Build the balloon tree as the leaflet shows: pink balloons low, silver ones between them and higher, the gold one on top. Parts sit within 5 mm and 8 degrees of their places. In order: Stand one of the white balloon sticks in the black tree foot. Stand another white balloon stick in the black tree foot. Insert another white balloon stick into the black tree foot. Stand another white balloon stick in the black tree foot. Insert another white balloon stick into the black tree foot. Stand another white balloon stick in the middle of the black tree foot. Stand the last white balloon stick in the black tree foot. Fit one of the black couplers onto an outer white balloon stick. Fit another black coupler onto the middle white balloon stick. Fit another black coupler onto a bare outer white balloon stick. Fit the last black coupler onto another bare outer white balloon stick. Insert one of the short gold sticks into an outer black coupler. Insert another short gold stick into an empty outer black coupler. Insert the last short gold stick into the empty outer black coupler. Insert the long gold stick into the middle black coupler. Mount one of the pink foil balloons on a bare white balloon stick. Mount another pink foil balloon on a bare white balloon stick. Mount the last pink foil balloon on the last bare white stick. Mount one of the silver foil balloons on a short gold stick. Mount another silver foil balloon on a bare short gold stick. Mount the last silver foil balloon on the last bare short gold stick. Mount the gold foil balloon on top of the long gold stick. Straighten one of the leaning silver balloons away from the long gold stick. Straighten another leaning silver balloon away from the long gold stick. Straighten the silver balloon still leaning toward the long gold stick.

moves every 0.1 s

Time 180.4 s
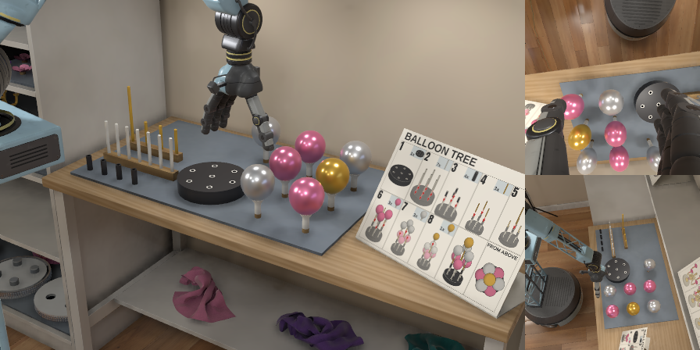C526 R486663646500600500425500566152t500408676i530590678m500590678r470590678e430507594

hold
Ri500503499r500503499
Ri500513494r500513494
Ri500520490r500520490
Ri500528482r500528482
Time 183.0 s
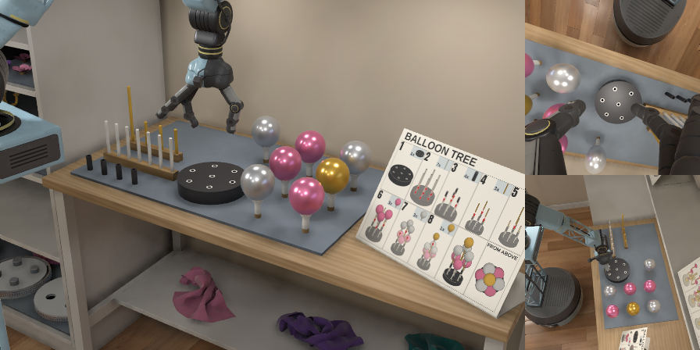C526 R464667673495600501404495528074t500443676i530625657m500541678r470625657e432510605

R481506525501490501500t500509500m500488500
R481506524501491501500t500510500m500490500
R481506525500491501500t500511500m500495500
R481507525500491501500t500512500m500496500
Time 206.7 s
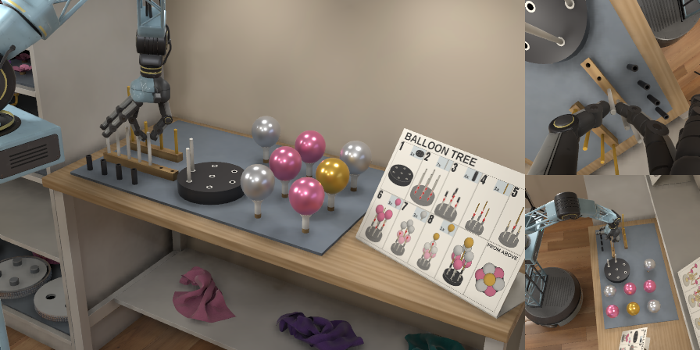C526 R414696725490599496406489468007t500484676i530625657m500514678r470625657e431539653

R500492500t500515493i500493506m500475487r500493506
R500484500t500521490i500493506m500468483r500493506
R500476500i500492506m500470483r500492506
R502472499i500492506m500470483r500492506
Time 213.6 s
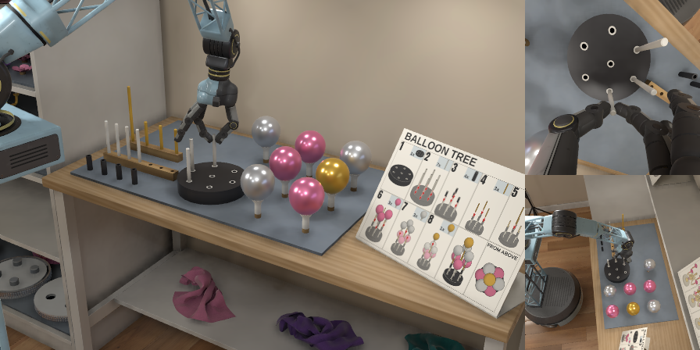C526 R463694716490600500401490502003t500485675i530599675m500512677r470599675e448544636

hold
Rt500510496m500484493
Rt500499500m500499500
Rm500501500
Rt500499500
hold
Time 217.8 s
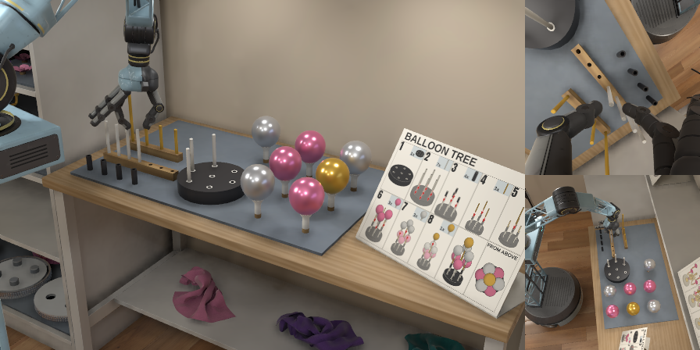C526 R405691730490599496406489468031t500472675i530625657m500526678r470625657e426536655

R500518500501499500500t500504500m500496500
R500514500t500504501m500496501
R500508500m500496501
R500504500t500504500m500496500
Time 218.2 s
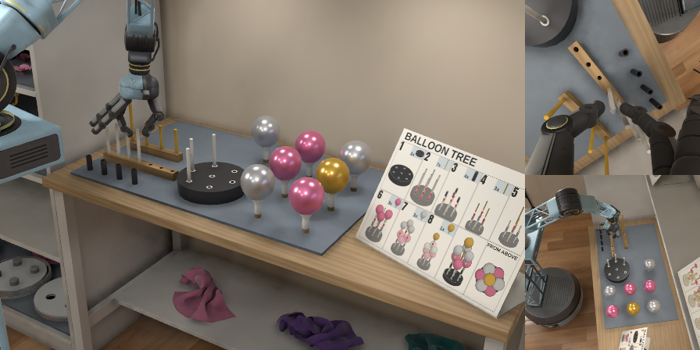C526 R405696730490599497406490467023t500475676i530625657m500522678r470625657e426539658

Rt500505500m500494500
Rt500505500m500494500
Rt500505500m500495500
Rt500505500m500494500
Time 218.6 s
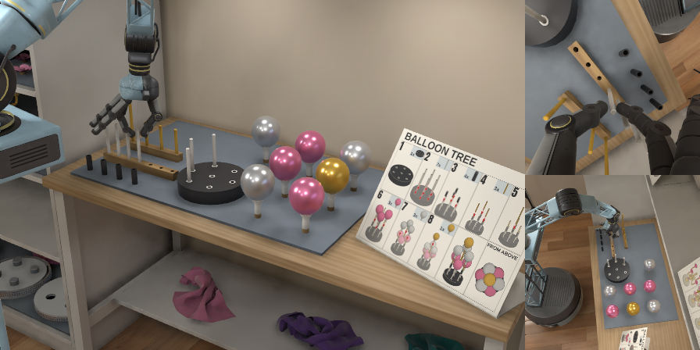C526 R405696730490599497406490467012t500481676i530625657m500516678r470625657e426540658

Rt500505500m500494500
Rt500505500m500494500
Rt500501500m500498499
R500498500t500508496i500498502m500487493r500498502
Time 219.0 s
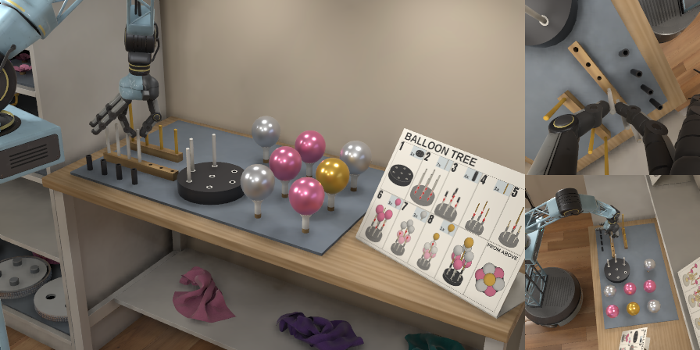C526 R405696730490599497406490467007t500483676i530625657m500513679r470625657e426540658

R500492500t500516492i500494505m500475486r500494505
R500484500t500521489i500491508m500468482r500491508
R500476499t500520490i500492507r500492507
R501470499i500492506r500492506
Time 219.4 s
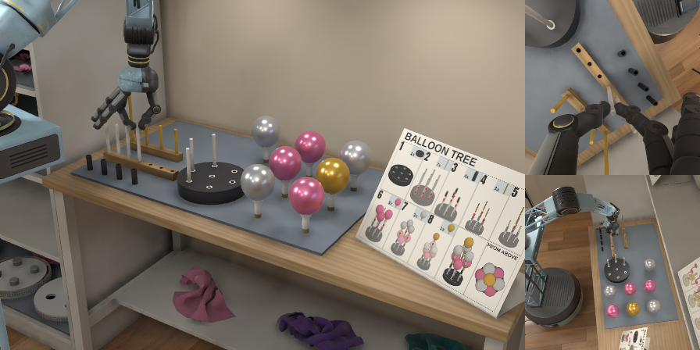C526 R405688730490599497406490467003t500485675i530617664m500512677r470617664e426536655

R506464494i500492506r500492506
R512459488i500494504r500494504
R522459480
R528463475
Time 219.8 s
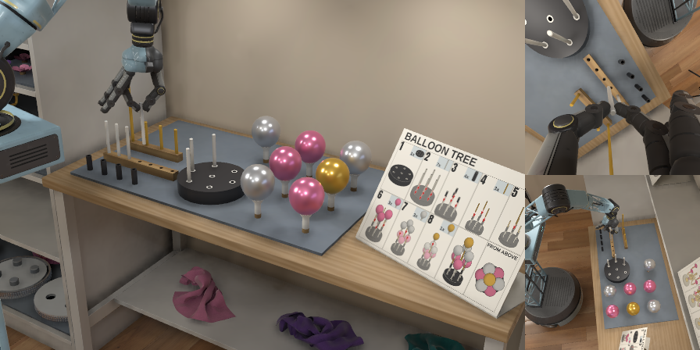C526 R412672725491600497406490467003t500485675i530605672m500512677r470605672e426526644

R533468470i500502499r500502499
R535471468
R537475466
R538479466
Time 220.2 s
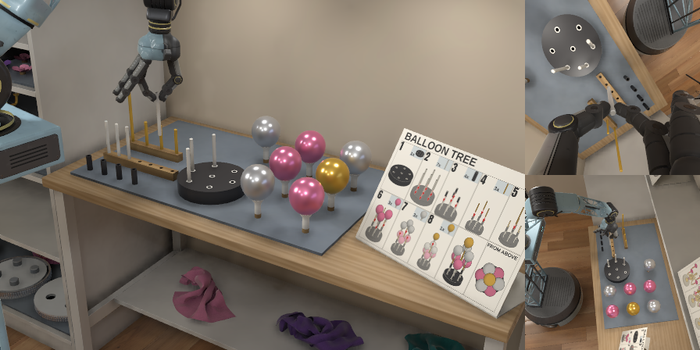C526 R427661712490599497406490467003t500485675i530607671m500512677r470607671e428517628

R539483465
R540485464
R540489463
R541493463
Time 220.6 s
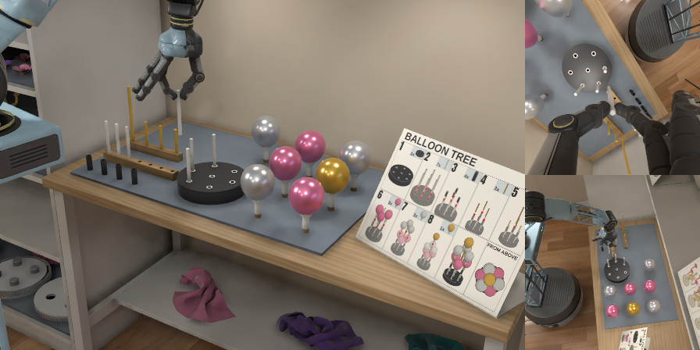C526 R443655697490599497406490467003t500485675i530607671m500512677r470607671e431512613

R540500463
R539507464
R534517469
R527525476
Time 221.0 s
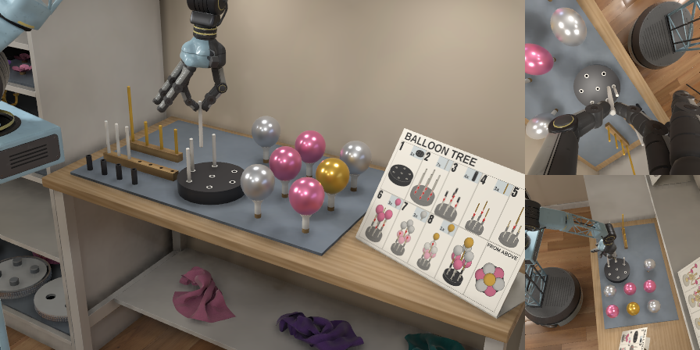C526 R459659684490599497406489467003t500485675i530607671m500512677r470607671e436514604

R516528486
R507526493
R502519498
R500513500
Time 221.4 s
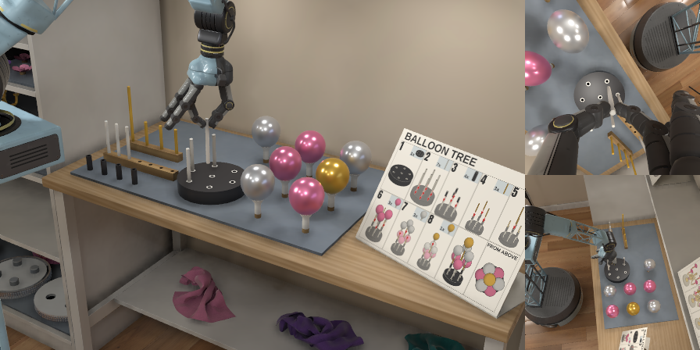C526 R462668681490599497406489467003t500485675i530607671m500512677r470607671e442519604

R500506500
hold
hold
hold
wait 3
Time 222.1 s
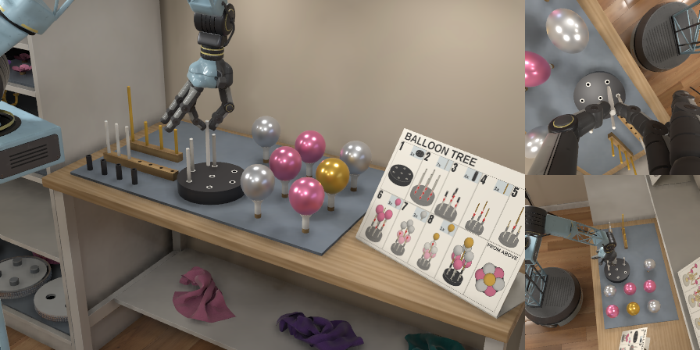C526 R462670681490599497406489467003t500485675i530607671m500512677r470607671e443519605

R500508500
R500516500
R500524500
R500527500500500499500
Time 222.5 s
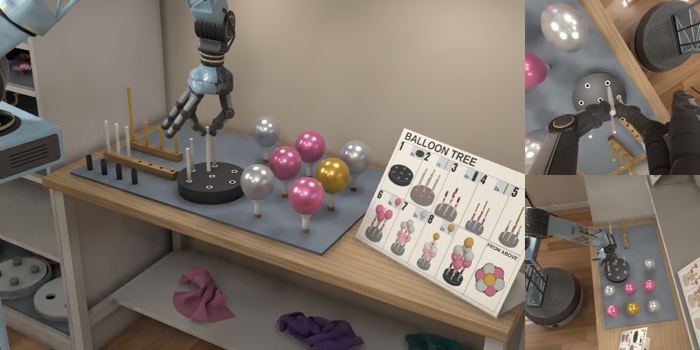C526 R462674681490599497406489467003t500485675i530607671m500512677r470607671e445523607

R500526500
R499523500
R500517500
R500511500
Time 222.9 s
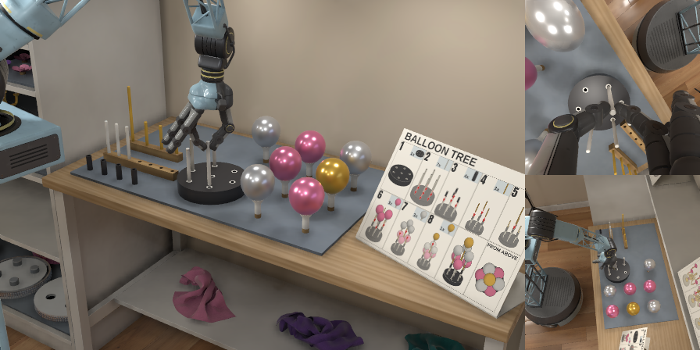C526 R462685681491600497406490467003t500485675i530607671m500512677r470607671e448528612

R500507500
R500506500
hold
R500501500
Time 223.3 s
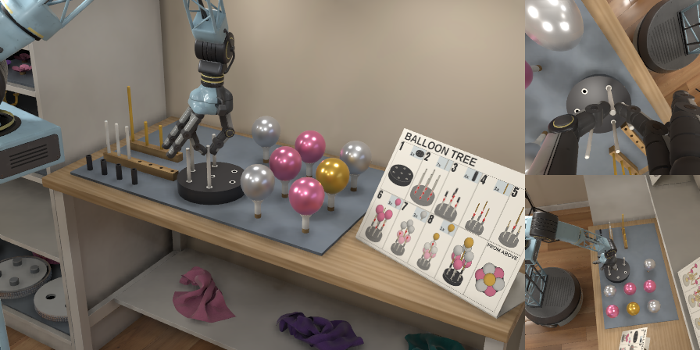C526 R462688681491600497406490467003t500485675i530607671m500512677r470607671e449529613

hold
hold
R500505500
R500510500
R500513500
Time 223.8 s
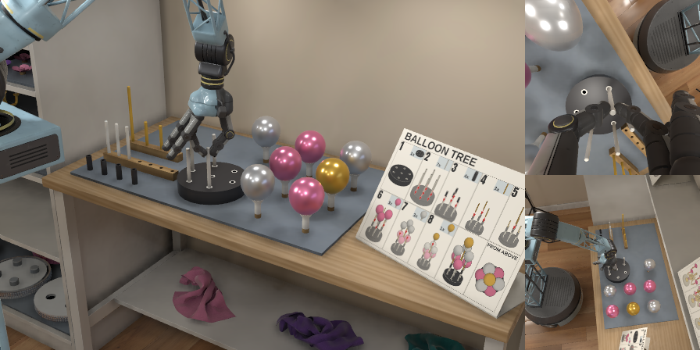C526 R462690681491600497406490467003t500485675i530607671m500512677r470607671e450530614

R500513500
R500510500
R500506500
hold
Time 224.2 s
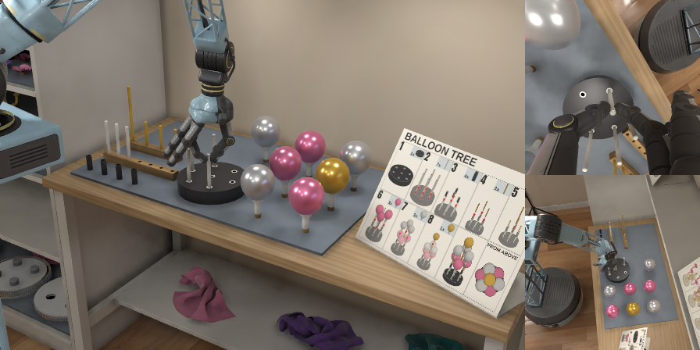C526 R462694681491600497406490467003t500485675i530607671m500512677r470607671e451533615

hold
Rt500510496i500501500m500484493r500501500
Rt500501500m500499500
Rt500499500m500501500
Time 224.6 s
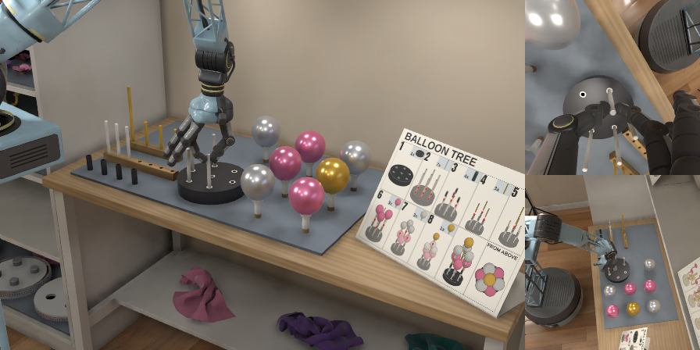C526 R462694681491600497406490467005t500484675i530607671m500513678r470607671e451533615

Ri500500501r500501500
Rt500499500
R500501500t500499499m500500499r500499501
Rt500495500i500501500m500504500r500499500
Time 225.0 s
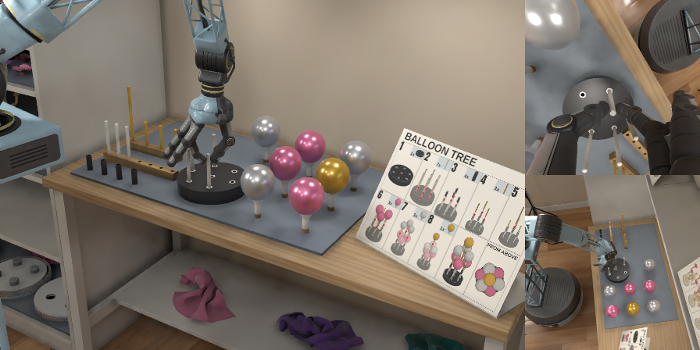C526 R462694681491600497406490467008t500483675i530607671m500514678r470607671e451533615

Rt500489500i500509494m500511500r500508494
Rt500486500i500512491m500514500r500507495
Rt500489500i500514489m500511500r500516488
Rt500494500i500510492r500512491
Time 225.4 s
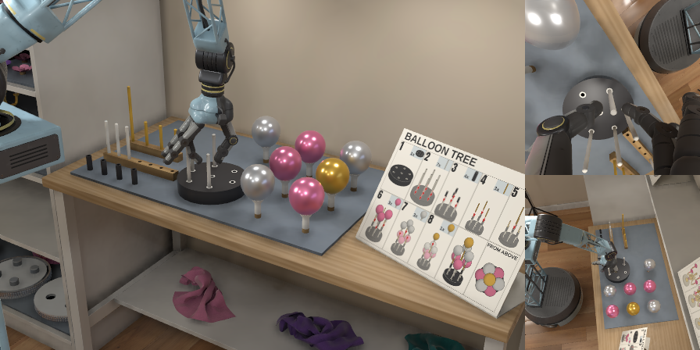C526 R462694681491600497406490467033t500470675i530619662m500527678r470613667e451533615

Rt500498501i500507494
hold
Ri500502498r500505496
R500496500i500503497r500505496
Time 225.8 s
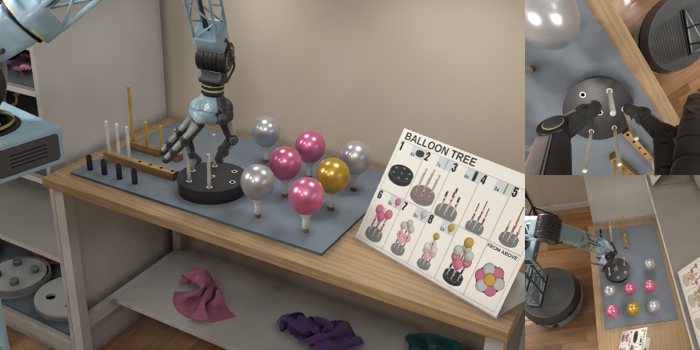C526 R462694681491600497406490467036t500469676i530622660m500529678r470618663e451533615

R500488500r500505496
R496478503r500505496
R490471508
R480471518
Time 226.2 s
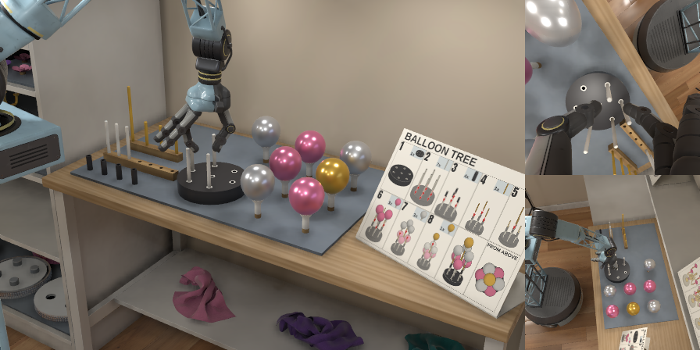C526 R460685683491600497406491467036t500469676i530622659m500529678r470623659e448528613

R469477527r500502498
R461485534
R458490537
R457494537
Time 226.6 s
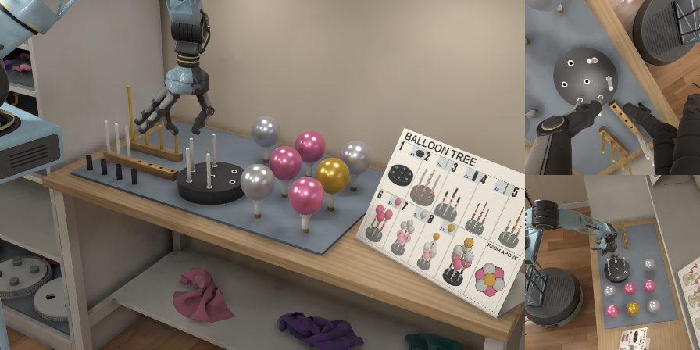C526 R443679697491600497406491467036t500469676i530622659m500529678r470623659e440524621

R457497537
R458500537500500501500
R458501537
R458503537
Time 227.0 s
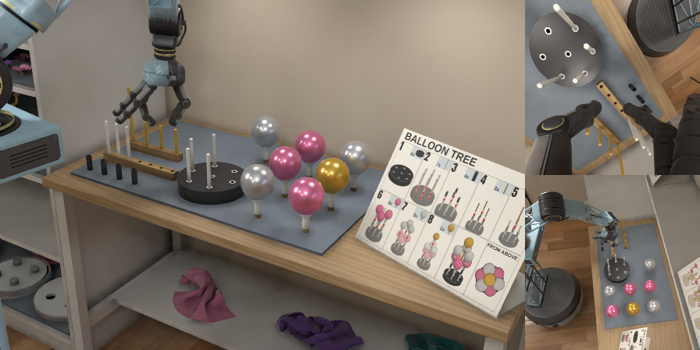C526 R428679710491599496406490467036t500469676i530622659m500529678r470623659e434525634

R457503537
R458505537
R459506536
R462508533
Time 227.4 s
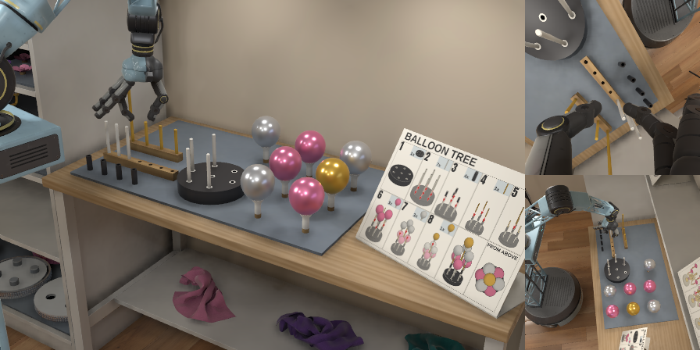C526 R408681726491599496406490467036t500469676i530622659m500529678r470623659e426529647

R466507529
R473508523500501501500
R480508518
R488509511
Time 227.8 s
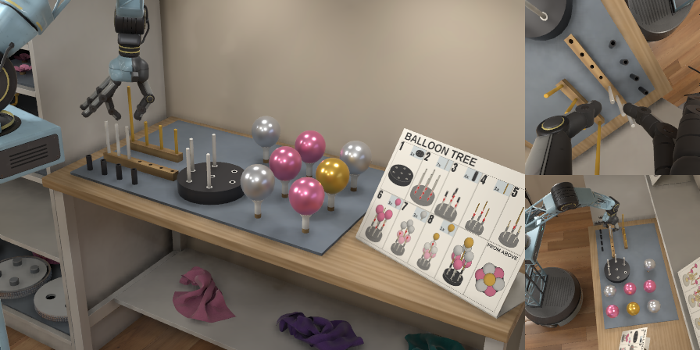C526 R398684735490599496406489468036t500469676i530622659m500529678r470623659e421533657

R494509505
R498507501
hold
hold
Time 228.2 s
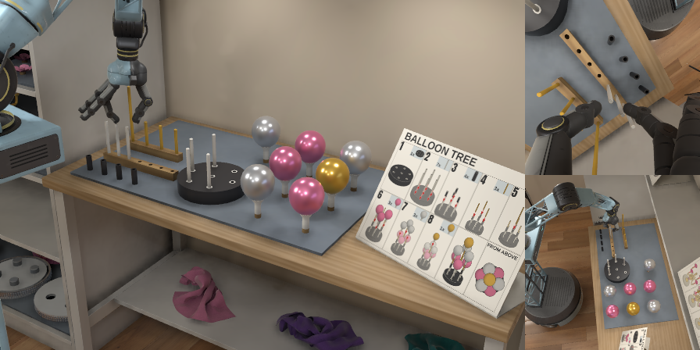C526 R396687736490599496406489468036t500469676i530622659m500529678r470623659e420536659

hold
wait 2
R500507499t500504500i500503497m500497501r500502498
R501515499t500505500m500496501
R501519500500499500500t500505500m500495500
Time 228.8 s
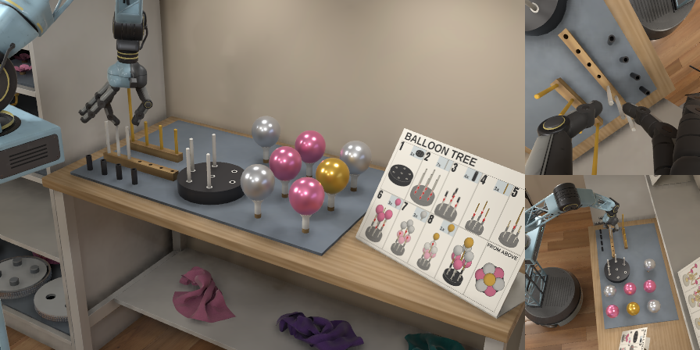C526 R396690736490599496406489468032t500472676i530622660m500527678r470622659e421537660

R501518500t500505500i500503497m500494500
R500513500t500505500m500494500
R499509500t500505500m500495500
Rt500505500m500494500
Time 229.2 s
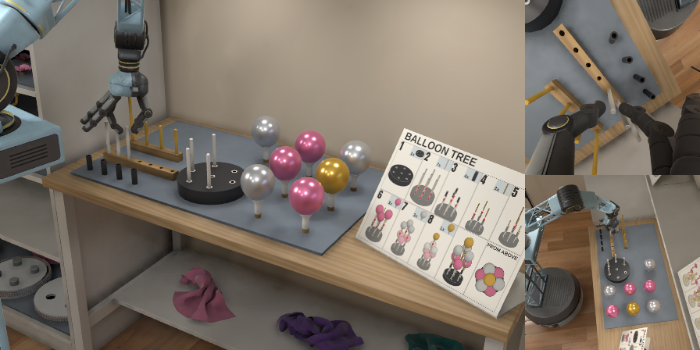C526 R396696736490599496406489467020t500477676i530621660m500520678r470622660e421541663

R500501500t500505500m500494500
Rt500505500m500494500
Rt500505500m500494500
Rt500505500m500494500
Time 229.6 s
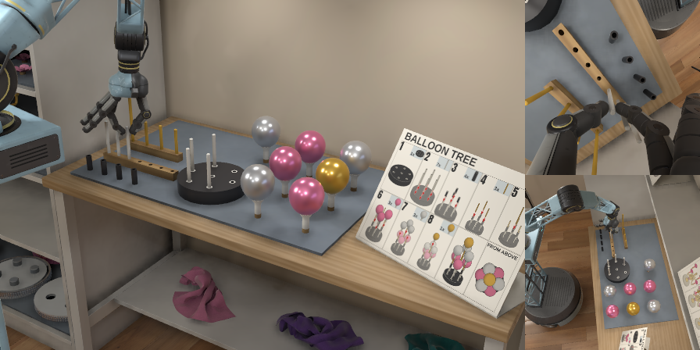C526 R396696736490599496406489467008t500482676i530621660m500514679r470622660e421541663

Rt500501500m500498500
Rt500508497i500502498m500487494r500501499
Rt500515493i500499501m500475487r500498502
R500499500t500521489i500495504m500468481r500494505
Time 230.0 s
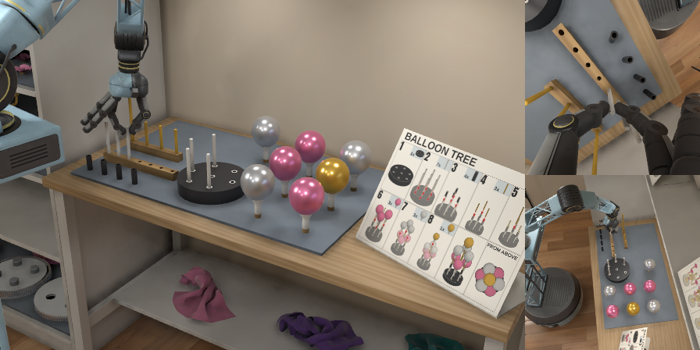C526 R396696736490599496406489467005t500484676i530620661m500512678r470621660e421541663

R500492500i500493506r500492506
R500484500t500521490i500492506m500468483r500491507
R500476499i500493505r500493505
R501471498i500495503r500493505
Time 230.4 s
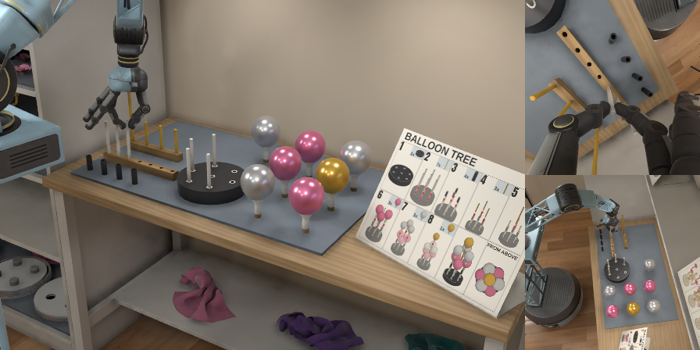C526 R396690736490599496406489467003t500485675i530610669m500511678r470612668e421537661

R508464497r500496503
R517461494500499500500i500501499r500497502
R528461489500498500500
R536465485500497500500
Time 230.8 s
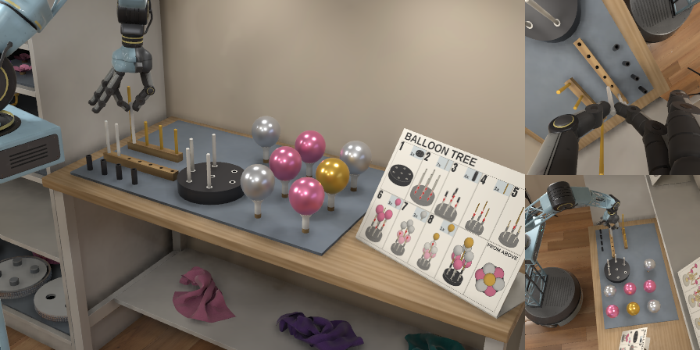C526 R403675734490599497406490466003t500485675i530603673m500511678r470606672e422528651

R542469484499497500500
R545473483499497500500
R546477482
R548480481500498500500
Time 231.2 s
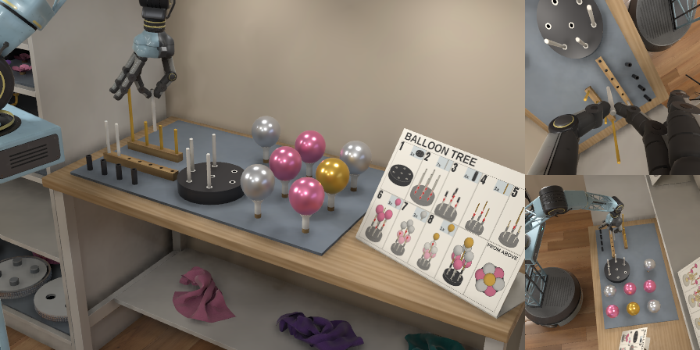C526 R421663727490599496408490462003t500485675i530603673m500511678r470604673e428523638

R549482482500497500500
R550484482
R550487481499498500500
R550490480500497500500
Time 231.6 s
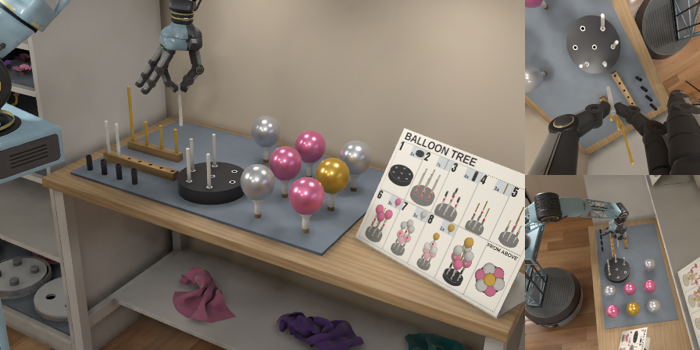C526 R442656720490599496409489459003t500485675i530603673m500511678r470604673e435522628

R551494480500497500500
R551498480500497500500
R550503480
R549509481499498499500
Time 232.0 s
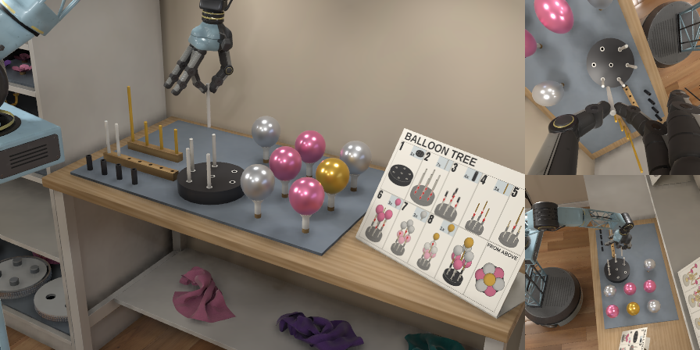C526 R460655713490599496411489455003t500485675i530603673m500511678r470604673e442526621

R542517484499497499500
R532525488
R520527492500498500500
R510525496
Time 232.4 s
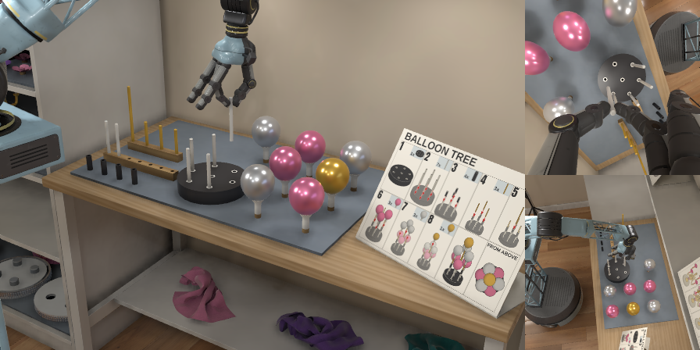C526 R477664707490599494413488452003t500485675i530603673m500511678r470604673e450533619

R503519499
R500512500
R500506500
hold
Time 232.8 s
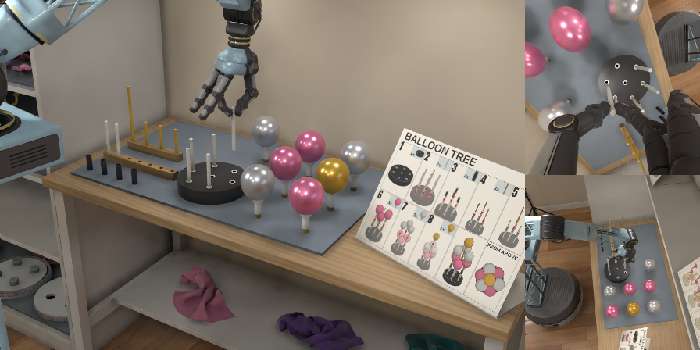C526 R478670707490599494413488452003t500485675i530603673m500511678r470604673e452536621

R500500500
hold
hold
hold
hold
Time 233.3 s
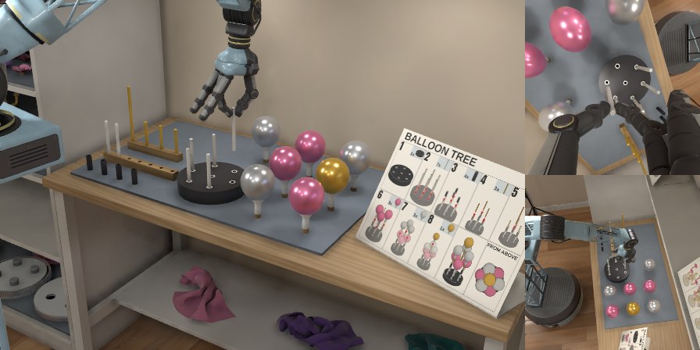C526 R478670707490599494413489452003t500485675i530603673m500511678r470604673e452536621

R500507500
R500516500
R500524501
R499526501
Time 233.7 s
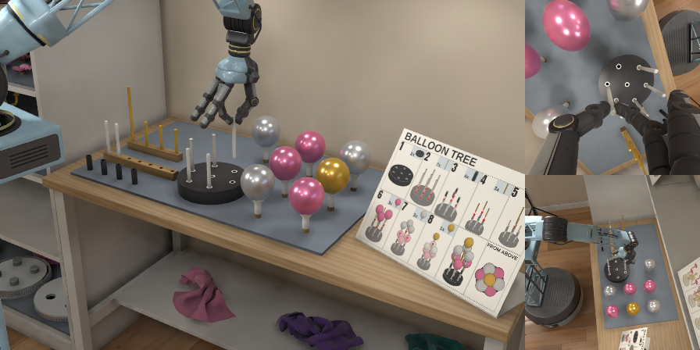C526 R478677707490599494413489452003t500485675i530603673m500511678r470604673e453539622

R499526500
R500523500
R500517500
R500511500
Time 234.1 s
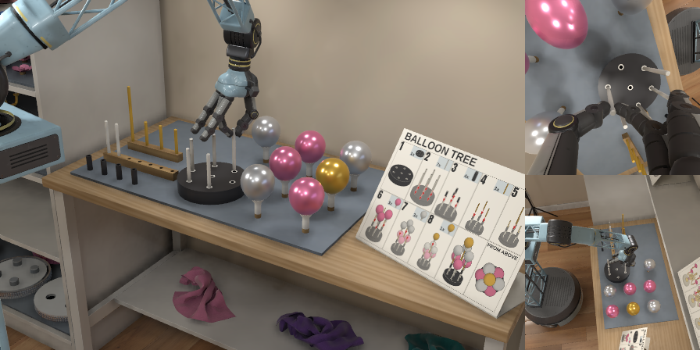C526 R478686707490599494413489452003t500485675i530603673m500511678r470604673e455545625

R500507499
R500506499
hold
hold
